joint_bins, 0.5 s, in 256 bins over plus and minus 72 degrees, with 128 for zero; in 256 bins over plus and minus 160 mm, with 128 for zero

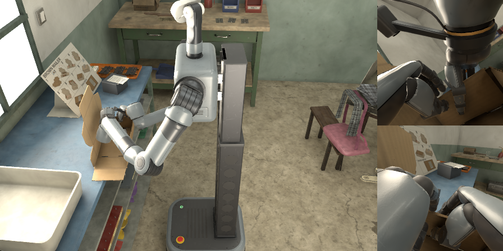R joints -7 11 -40 107 -49 -94 131, 468 -185 884, 55 -4 -83, 8 -99 10, 4, tips 18 24 122, 23 46 123, 6 45 123, -13 47 120. L joints 28 25 -49 96 102 -28 -66, 485 -155 924, 12 -70 -70, -11 70 -71, 17, tips 17 -30 123, 25 -63 124, 6 -64 125, -14 -63 121. Torso joints 727. Base. Camera 38 1290 1981, 3 -79 -61, -100 -2 -2

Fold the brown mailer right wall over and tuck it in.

128 128 128 128 128 128 128 0 128 128 128 128 128 128 128 128 128 128 128 128 127 127 129 126 129 127 126 45 128 128 128 128 128 128 128 128 128 128 128 128 128 128 128 128
